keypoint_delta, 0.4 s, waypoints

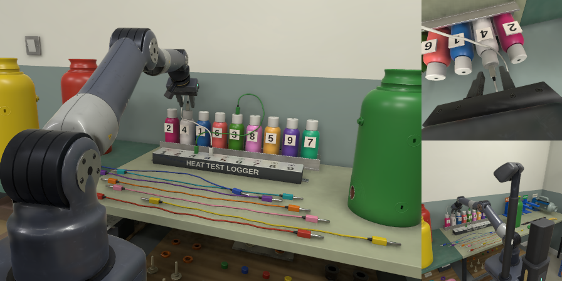R -88 174 1253, 12 75 65, -98 -1 19, 36. Base. Camera 375, 1 25 97, 100 -2 0

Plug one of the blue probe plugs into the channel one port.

R486473458465521489473492503 B500500500
